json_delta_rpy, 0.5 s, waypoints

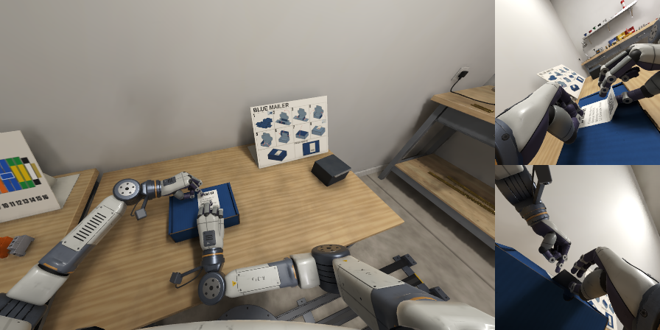R 429 133 103, 92 9 -39, 38 12 92, 16, tips 15 31 124, 24 62 126, 7 62 125, -10 40 66, -22 39 59. L 496 177 99, 16 -57 -81, -44 69 -57, 0, tips 21 -44 80, 17 -48 125, 6 -44 74, -10 -40 66, -22 -39 60. Base. Head 0 45. Camera 132 0 615, 71 0 -71, 0 -100 0

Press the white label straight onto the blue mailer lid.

{"right": {"position": {"x": -0.2, "y": -0.1, "z": 0.0}, "rotation": {"roll": -0.1, "pitch": -0.1, "yaw": 0.0}, "grip": 0.17, "thumb": {"thumb_x": 0.0, "thumb_y": 0.1, "thumb_z": 0.0}, "index": {"index_x": 0.0, "index_y": -0.1, "index_z": 0.0}, "middle": {"middle_x": 0.0, "middle_y": 0.1, "middle_z": 0.0}, "ring": {"ring_x": -0.1, "ring_y": 0.0, "ring_z": -0.2}, "little": {"little_x": 0.1, "little_y": -0.4, "little_z": -0.5}}, "left": {"position": {"x": -33.2, "y": -10.5, "z": -22.1}, "thumb": {"thumb_x": -0.5, "thumb_y": 0.1, "thumb_z": -0.5}, "index": {"index_x": -0.6, "index_y": 0.0, "index_z": 0.0}, "middle": {"middle_x": 0.2, "middle_y": 0.0, "middle_z": 0.0}, "ring": {"ring_x": 0.2, "ring_y": 0.3, "ring_z": 0.5}, "little": {"little_x": -0.5, "little_y": 0.6, "little_z": 0.5}}, "base": {"forward": 0.1, "left": -0.1, "turn_left": 0.0}}
